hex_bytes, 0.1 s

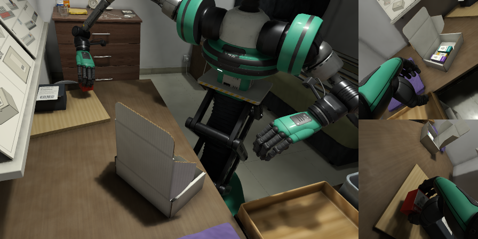R -374 551 1058, -16 97 -15, 57 -3 -82, 55, tips 15 12 125, 21 82 125, 4 82 125, -13 83 122, -28 78 109. L 289 412 505, -17 98 4, 95 15 27, 57, tips 15 -11 124, 22 -84 126, 4 -83 126, -12 -83 121, -28 -85 109. Base. Camera 1402, 6 56 83, 99 -11 0

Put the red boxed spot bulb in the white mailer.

7C98D176E8587DA89B945800800800800800800800800800800800800800800800800800800800800800681800800800800800800800800800800800800800800800800800800
